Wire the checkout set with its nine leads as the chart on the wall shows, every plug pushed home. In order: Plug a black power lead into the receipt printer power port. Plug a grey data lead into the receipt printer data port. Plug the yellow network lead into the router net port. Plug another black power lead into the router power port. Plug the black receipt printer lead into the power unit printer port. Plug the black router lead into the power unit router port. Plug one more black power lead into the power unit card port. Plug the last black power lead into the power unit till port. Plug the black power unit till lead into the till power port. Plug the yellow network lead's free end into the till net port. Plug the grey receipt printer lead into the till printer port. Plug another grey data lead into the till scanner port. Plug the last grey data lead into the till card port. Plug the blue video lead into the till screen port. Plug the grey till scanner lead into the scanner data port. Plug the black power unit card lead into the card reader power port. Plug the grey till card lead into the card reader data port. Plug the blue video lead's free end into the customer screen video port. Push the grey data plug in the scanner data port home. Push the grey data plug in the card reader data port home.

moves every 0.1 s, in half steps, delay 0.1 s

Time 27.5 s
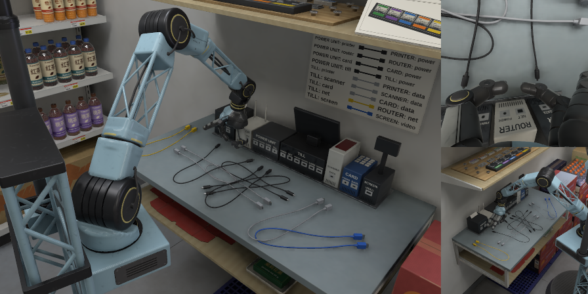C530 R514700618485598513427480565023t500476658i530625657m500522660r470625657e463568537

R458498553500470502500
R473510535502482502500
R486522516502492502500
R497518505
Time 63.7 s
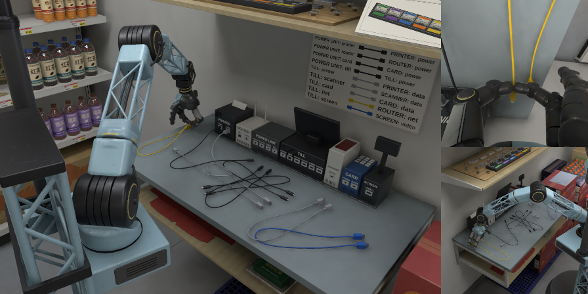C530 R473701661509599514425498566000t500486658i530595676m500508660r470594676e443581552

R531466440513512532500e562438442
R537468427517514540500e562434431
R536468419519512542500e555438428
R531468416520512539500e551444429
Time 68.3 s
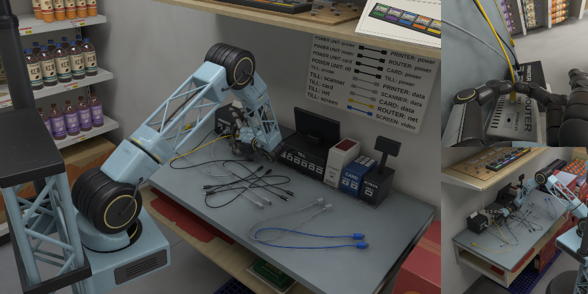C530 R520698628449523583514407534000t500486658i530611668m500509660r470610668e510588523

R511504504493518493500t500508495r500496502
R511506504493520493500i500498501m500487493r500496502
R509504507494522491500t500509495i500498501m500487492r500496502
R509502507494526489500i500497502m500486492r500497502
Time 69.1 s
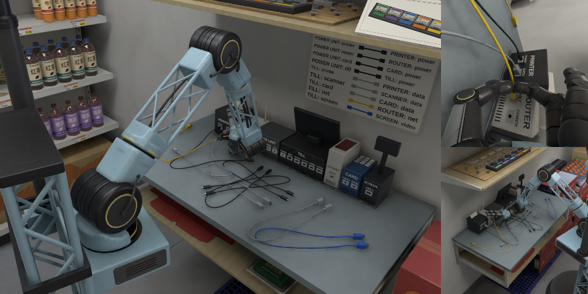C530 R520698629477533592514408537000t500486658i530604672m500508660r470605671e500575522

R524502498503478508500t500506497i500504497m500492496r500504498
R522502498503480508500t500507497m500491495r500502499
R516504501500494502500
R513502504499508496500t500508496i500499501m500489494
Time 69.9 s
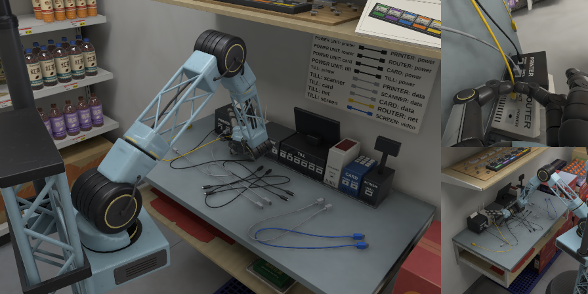C530 R520698628468531590515408537000t500486658i530606670m500508660r470608670e504579521

Rt500510495i500496502m500486492
Ri500496502m500485491r500497502
Rt500510494i500497502m500484490r500496502
Rt500511494i500497502r500495502
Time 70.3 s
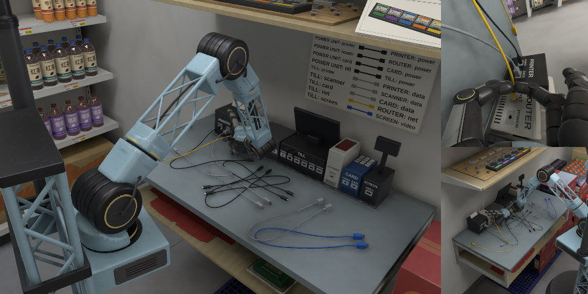C530 R520698628464530589514408537000t500486658i530602673m500508660r470605671e505580521

R513502506499498496500i500496502m500483489r500496502
R515502508498492486500i500496502r500495502
R517504507497488478500t500512493i500496502r500495503
R517504505496486476500
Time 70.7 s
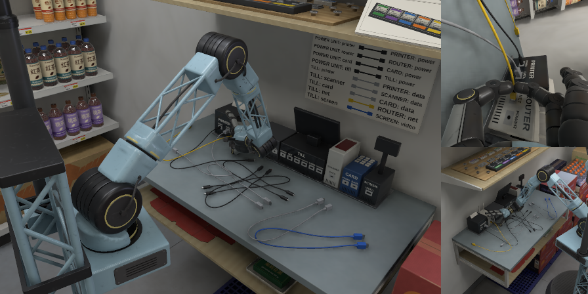C530 R520699628463533587507408538000t500486658i530598675m500508660r470599674e504579522

R519504505496486476500t500510494m500486491
R519504503496486474500t500507496i500502499m500489494r500501499
R517504503496486474500t500505497i500506497m500493496r500506497
R517502505496486474500t500504499i500511494m500495498r500510494
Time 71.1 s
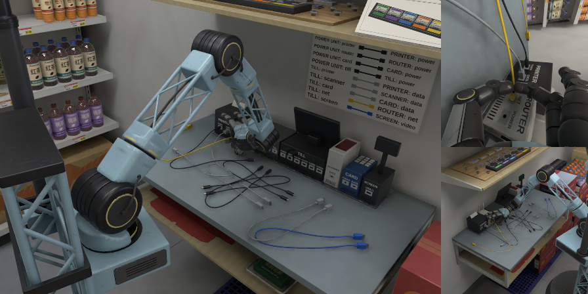C530 R520700628460542581487409540000t500486658i530597675m500508660r470597675e501578523

R515500506496486474500t500505498i500511494m500494497r500511494
R515500506496486474500t500504498i500509494m500495497r500509495
R513500506496486476500i500507495r500507496
R513500508496484476500i500506496r500505497
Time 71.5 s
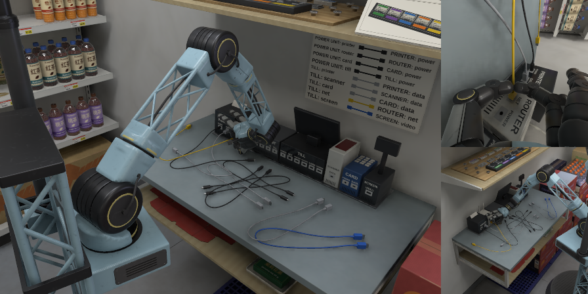C530 R521701627460552575466415540000t500485658i530610668m500508660r470611668e497576525

R511498508496484474500
R511498508496486474500m500495498r500503498
R507498507499488480500
R505498507503492491500r500502498
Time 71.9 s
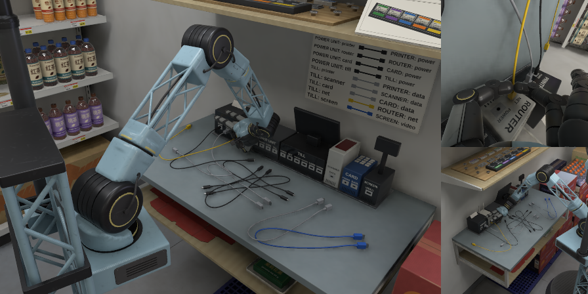C530 R522702628461560570450422538000t500485658i530614665m500507660r470614666e494574526

R508498509507496503500i500501500r500502498
R508498511512500510500r500501499
R510498511516500514500
R510500511516498514500t500505498i500502498m500494497r500498501
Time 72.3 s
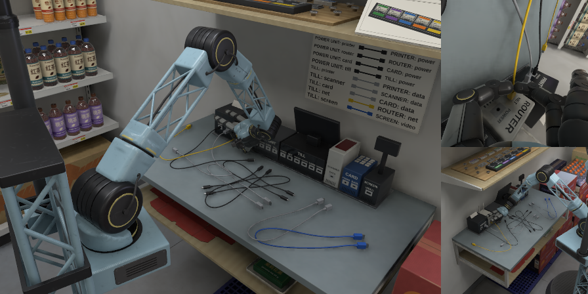C530 R522701628458554573452419533000t500485658i530616665m500508660r470616664e497576525

R510500511514498512500
Rt500506498i500502499m500493496r500497502
R510498511502498500500t500506497i500496502m500492495r500497502
R510496511499498496500i500494504m500491495r500496503
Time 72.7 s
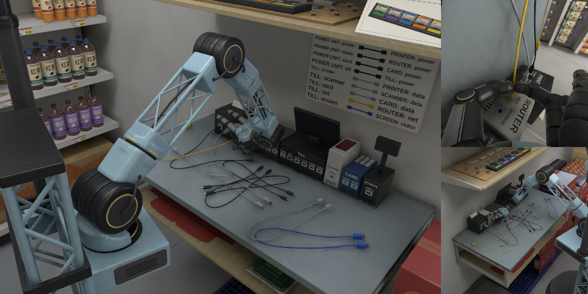C530 R522701628455547576458414528000t500486658i530617663m500508660r470613666e502580524

R510496511497498494500
Rt500507496i500494504m500490494r500496503
hold
Rt500508496i500495503m500488493r500496502
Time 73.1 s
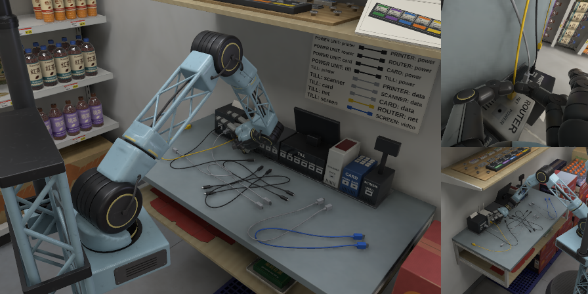C530 R522702628456549575456415530000t500486658i530610668m500508660r470609669e501579524

Ri500496503r500496502
R509496509499500496500t500507496i500498501m500489494r500499501
R507496507495500493500t500501498i500507496m500498497r500508495
R501496504488500488500t500493500i500515489m500509500r500515490
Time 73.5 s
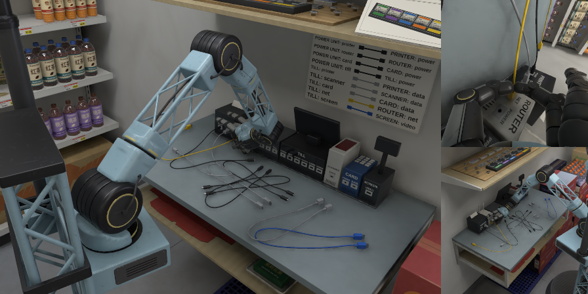C530 R522702628457551575456416531000t500486658i530606671m500508660r470606671e501578524

R498496502481504481500t500490500i500516489m500514500r500515489
R498494500474506478500t500490501i500512490m500514501r500512490
R496494499472506478500t500491502m500508501
R497490494472506478500t500497500
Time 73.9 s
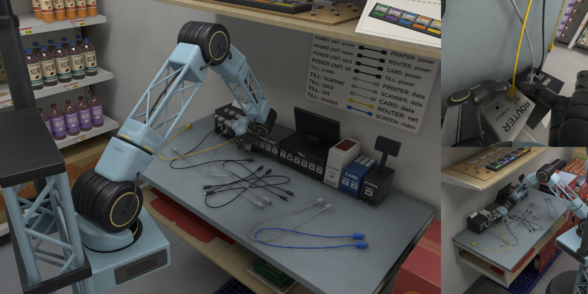C530 R522701628466566567447428544020t500477658i530622659m500521660r470622659e492572525

R498484490474506480500
R499474484477506483500t500501500m500499500
R502464475481504485500e435466496
R509456466486502488500
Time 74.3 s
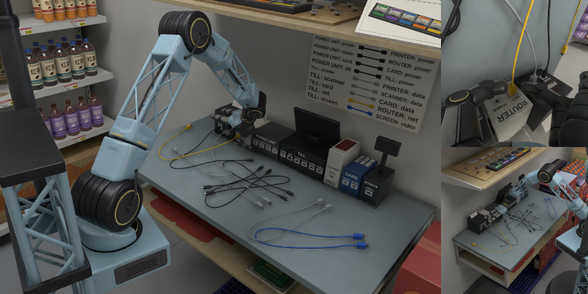C530 R522698625478580556441444558023t500476658i530624657m500522660r470624657e479565527

R519458454489500494500
R536476444489498498500
R552500433486496498500
R559514428481494497500e515510506
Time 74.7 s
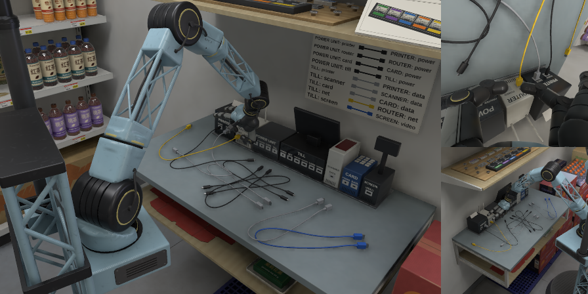C530 R527691614481585549438451562022t500476658i530624657m500521660r470625657e472559523

R561516427479492497500e512514510
R561514425479492495500e514516512
R563516427479492495500e514516512
R561516427477492494500
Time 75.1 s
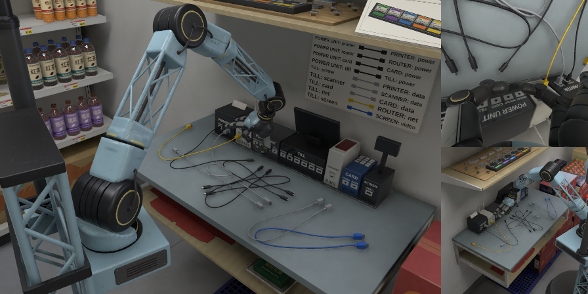C530 R542695596482592534433463564022t500476658i530624657m500521660r470625657e476562524

R561514425477492494500
R558510430479492495500
R553514437481494497500e517522516
R537522456485494496500
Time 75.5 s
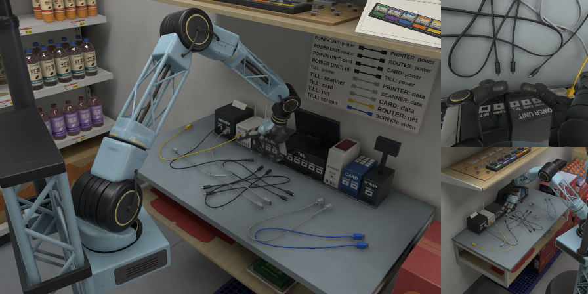C530 R555698581484597519428475565022t500476658i530624657m500521660r470625657e480565526

R518526475489496498500
R508522489
R504512497
hold
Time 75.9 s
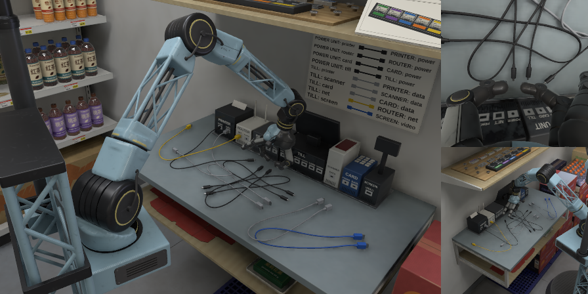C530 R557702577484598514427479565022t500476658i530624657m500521660r470625657e482568528

hold
hold
R491508497
R485514492500498498500
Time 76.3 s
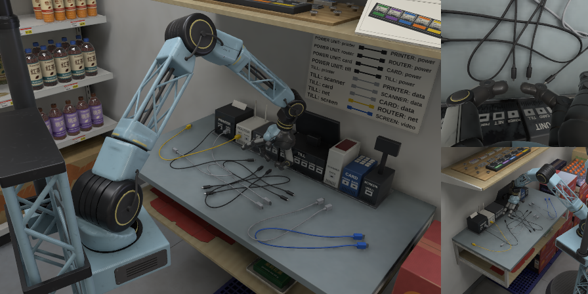C530 R557702577484598514427479565022t500476658i530624657m500521660r470625657e482568528

R478522487497494496500
R473528486495492495500
R476532488495488493500
R482530491492486489500
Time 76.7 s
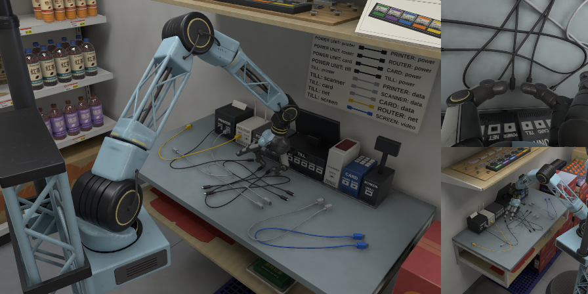C530 R552708574487598511423482562022t500476658i530624657m500521660r470625657e480568528

R491524493492484487500e473508523
R494518499492484487500
R498512500492488491500
R500512500495492495500
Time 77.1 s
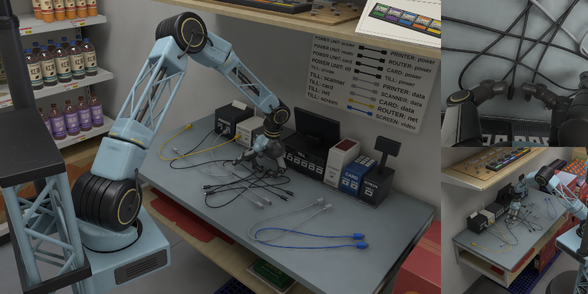C530 R551712573494600505416493553022t500476658i530624657m500521660r470625657e475569532

R500510500
hold
hold
Rt500498502
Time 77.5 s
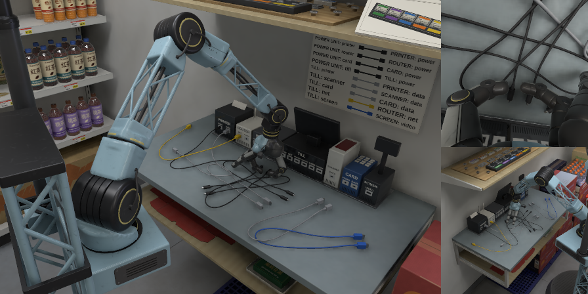C530 R551713573496600503414495551020t500477656i530624657m500521660r470625657e474569533

Rt500501502m500497500
Rt500503501m500495500
Rt500503501
Rt500498501m500495500
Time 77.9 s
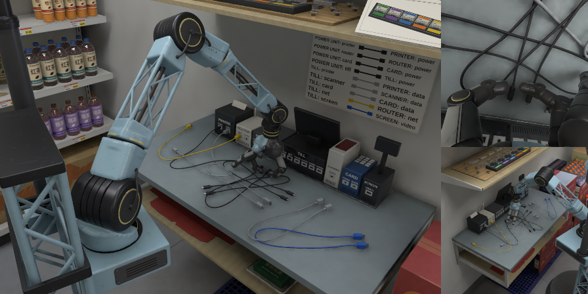C530 R551713573496600503414495551016t500479657i530624657m500518660r470625657e474569533

Rt500498501m500495500
Rm500495500
Rm500495500
Rm500495500
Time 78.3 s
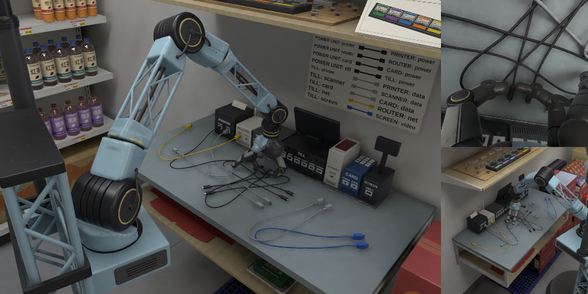C530 R551713573496600503414495551010t500478656i530624657m500512660r470625657e474569533

Rm500495500
Rm500495500
Rm500495500
Rt500500502m500498500
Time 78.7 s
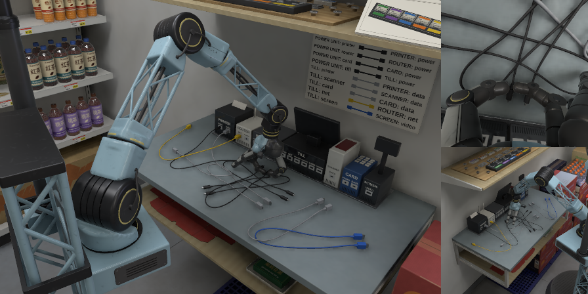C530 R551713573496600503414495551005t500478656i530624657m500507660r470625657e474569533

Rt500504500i500498502m500495497r500498502
Rt500505500i500496504m500495497r500496504
R498506500t500506499i500495504m500494496r500495505
R496502501t500506499i500493506m500494497r500493506
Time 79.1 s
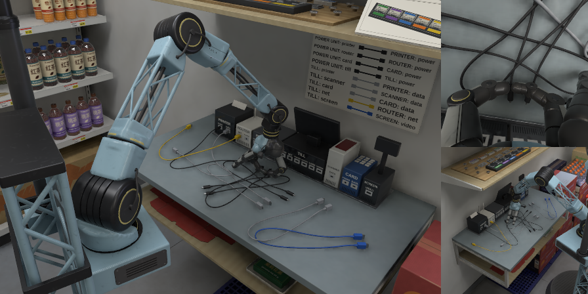C530 R551713573496600503414495551000t500480656i530622659m500503659r470622659e474569533

R496494501i500493505r500495504
R498482500t500505499i500494505m500493497r500498501
R500472500t500506498i500495503m500492495r500498502
R500468500t500506498i500496503m500491495r500496503
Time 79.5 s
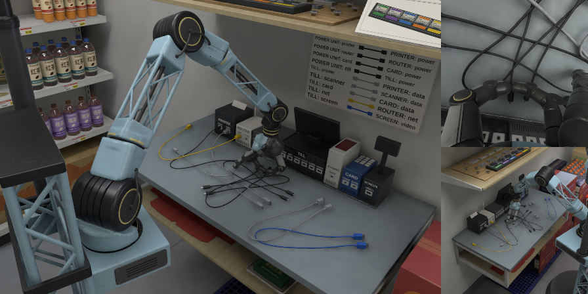C530 R550710573496600503414495551000t500482657i530615665m500504660r470617663e473568533

R500470500t500507497i500497502m500490494r500495504
R502472500t500507497i500498502m500489493r500498501
R502480500t500508497i500497502m500488493r500498501
R502490498t500508496i500497502m500487492r500498501
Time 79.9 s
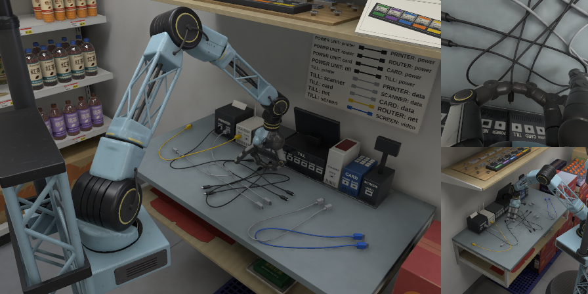C530 R551704573496600503414495551000t500483657i530611668m500504660r470613666e472565530

R500498500m500486491r500496503
Rt500509495i500497501m500485490r500495503
hold
R500498500i500498501m500484489
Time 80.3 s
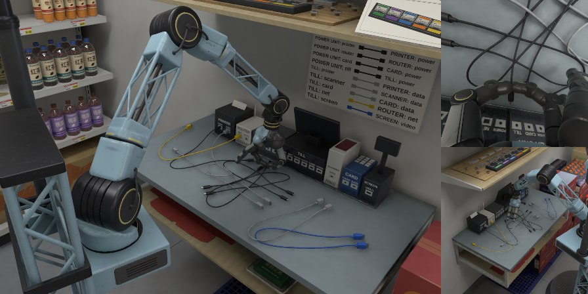C530 R550704573496600503414495551000t500483658i530607670m500504661r470608669e472564530

R495484505500500502500t500511494m500483488r500498501
R488472516503500504500m500482488e489492498
R470476539506502511500t500512494e494498501
R453490562509504519500t500512493m500481487e509506503
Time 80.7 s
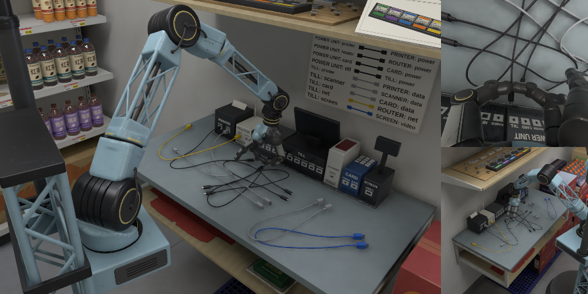C530 R547699577492600506415490552000t500483658i530606670m500504661r470606671e470563529

R447496571512506526500t500513493i500499501m500480486r500499501e523512502
R447492573517506532500e531516501
R447492573518504534500t500514492i500498501m500479485r500498501
R447494575516504534500i500498501m500478484r500498501
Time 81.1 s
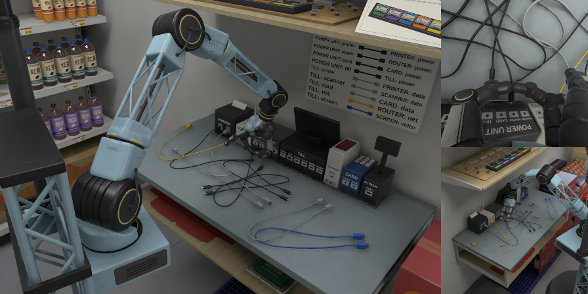C530 R537698591475596515420471553000t500484658i530605671m500504661r470605671e474565530

R443490574513506532500
R443488572513506530500t500515491i500498501m500477483r500498501e526524510
R456500568510506527500i500497501m500476482e525534518
R478518562507506521500t500516490m500476481r500497501e532544525
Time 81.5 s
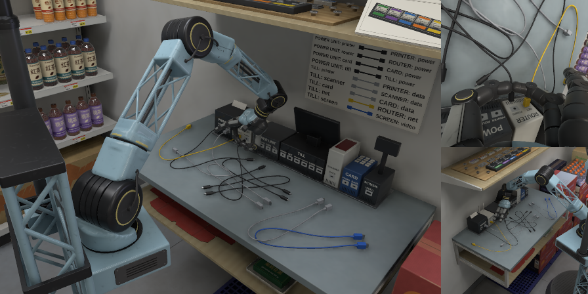C530 R524696609454586524432449552000t500484658i530602672m500504661r470603672e481572533

R499524547506504513500e530542522
R508522527t500517489i500498501m500474480r500498501
R508514511503500504500
Rt500518489i500497502m500473479r500498501
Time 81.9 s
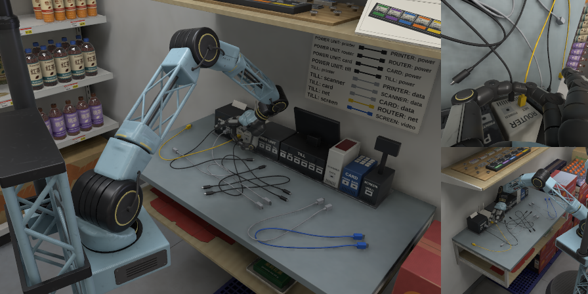C530 R524700616450582527436444552000t500484658i530600673m500504661r470600673e485579536

R500500500
Rt500519488i500498501m500472477r500497502
hold
Rt500519487i500498501m500471476r500497502
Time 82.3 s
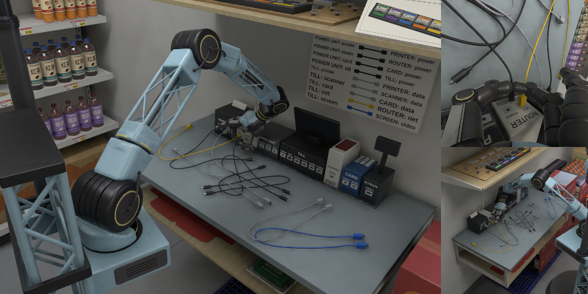C530 R524700616449582527436443552000t500484659i530597675m500504662r470598675e486580536

Rt500518488i500498501m500473478r500497501
R504500501500502498500t500515491i500497501m500477483r500497501
R509502503t500513492i500498501m500480485
R511502504502502500500t500511493m500482487
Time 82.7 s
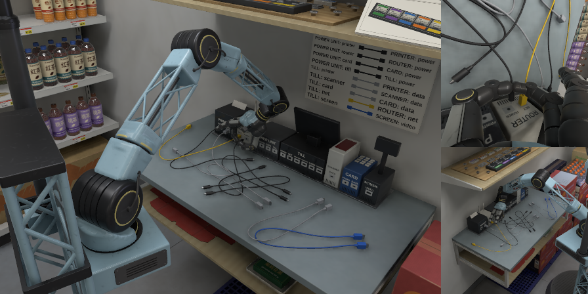C530 R525700616450582528436443552000t500484659i530595676m500504662r470594676e486579536

R513502506504504499500t500510494m500484489
R511500506m500485490
R507500507502502498500t500509495m500486491
R505502507t500508495m500487491
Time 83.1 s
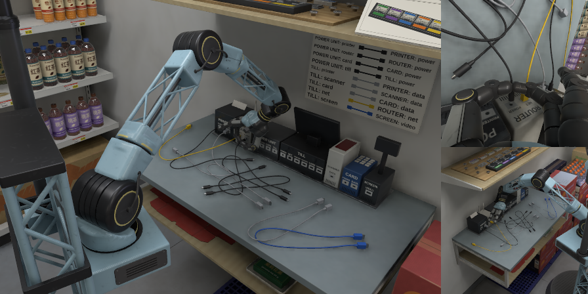C530 R528701618451582530437443553000t500484659i530594676m500504662r470594676e487580536

R503504506
R503504506m500488491
Rm500488492
R503500504
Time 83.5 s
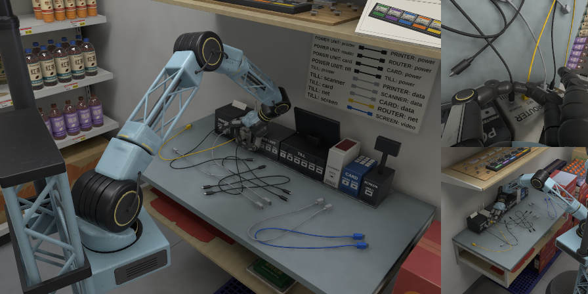C530 R528702619451582530437443553000t500484659i530594676m500504662r470594676e487581537

R503500506
hold
hold
R502498502m500489492
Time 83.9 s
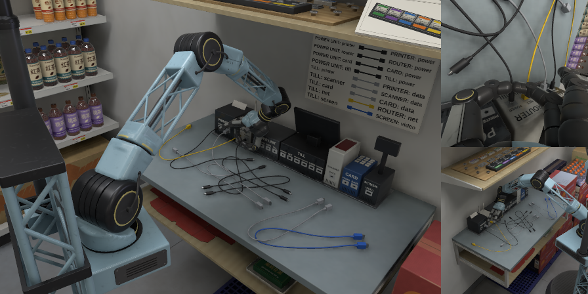C530 R528702620451582530437443553000t500484659i530594676m500504662r470594676e488582537

Rt500507496
hold
R507500505
R509498507
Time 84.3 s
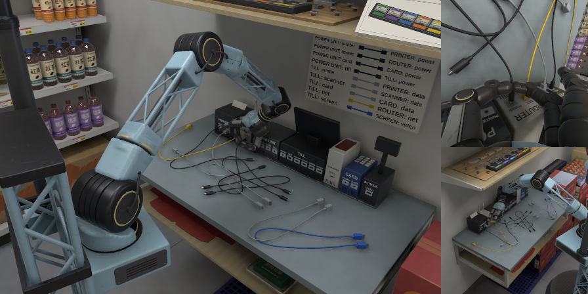C530 R528702620451582530437443553000t500484659i530594676m500504661r470594676e488582537

R509496509504500499500
R507494507508500499500
R507494507510498498500
R507492507510498498500
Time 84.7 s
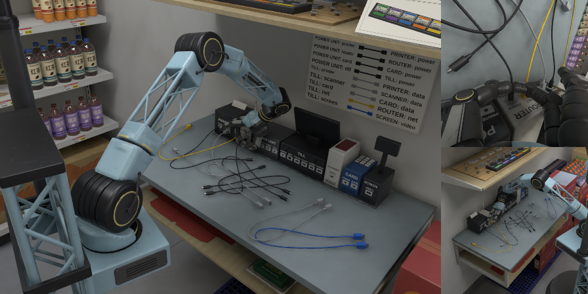C530 R529701620452581533437442551000t500484659i530594676m500504661r470594676e488582536

R509494509
R509494509
hold
R507496507
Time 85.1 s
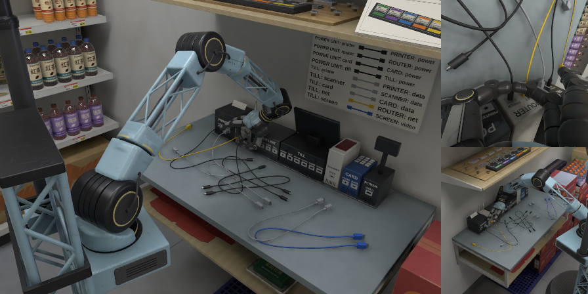C530 R529701621452580535436440549000t500483659i530594676m500504661r470594676e489581535

R505496507
hold
hold
R503496504m500489493r500501500
R500496500499500496500t500503497i500508496m500497495r500508496
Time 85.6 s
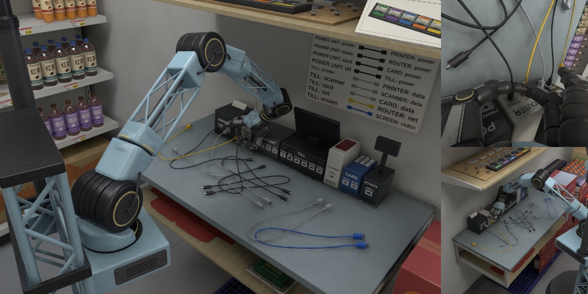C530 R529701621451580535436440549000t500483659i530594676m500504661r470594676e489581535

R498496498499498494500t500495499i500520489m500511498r500519489
R495496497497498492500t500489499i500520488m500520499r500522486
R497496494495500493500t500488500i500516489m500521501r500519487
R497496494495500493500i500514489m500513501r500512491
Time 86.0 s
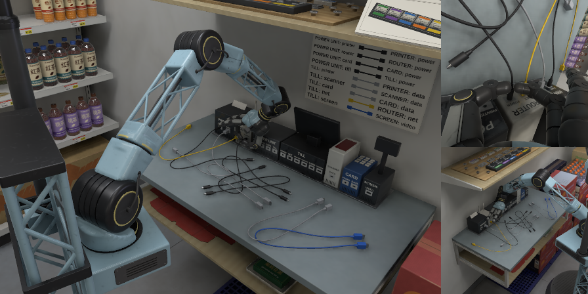C530 R529700621454582534434443549009t500480658i530610668m500513659r470610668e487579535

R501490492495500495500t500496500r500508494
R505482491495500495500t500499500r500505496
R510468486
R513460480497500496500
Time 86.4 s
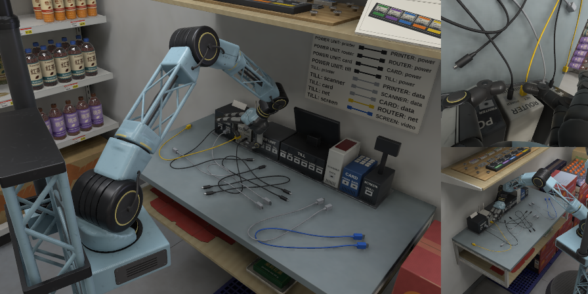C530 R529697619458585531432448551030t500472658i530624657m500525660r470624658e484576534

R517460467495502493500
R513468457492504491500e471466484
R501496445488508486500
R492522438485512480500
